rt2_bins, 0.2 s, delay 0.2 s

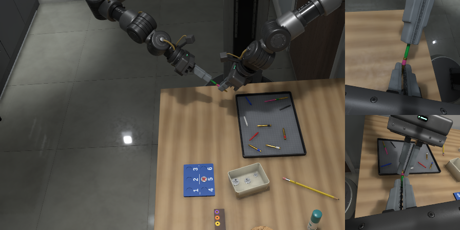R 534 -88 148, 14 81 -57, 90 14 41, 4. L 544 -33 121, -10 -57 -82, -98 17 0, 6. Camera 1509 87 1106, -62 -21 -75, -20 97 -10

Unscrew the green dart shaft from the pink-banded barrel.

0 128 128 128 108 60 180 255 128 128 128 128 128 128 255
